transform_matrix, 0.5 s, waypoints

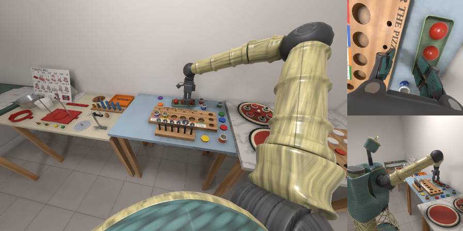R 761 -430 91, 0 1 -100, 82 -57 0, 58. Base. Head -24 41. Camera 127 -36 590, 69 -31 -66, -41 -91 0
matrix: 0.566 0.824 0.004 0.761 0.824 -0.566 0.007 -0.430 0.008 0.000 -1.000 0.091; gripper: 0.058
base: 0.000 0.000 0.000
head: -0.420 0.720

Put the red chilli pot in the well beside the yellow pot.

matrix: 0.573 0.819 -0.001 0.790 0.819 -0.573 0.000 -0.594 0.000 -0.001 -1.000 0.073
head: -0.419 0.720
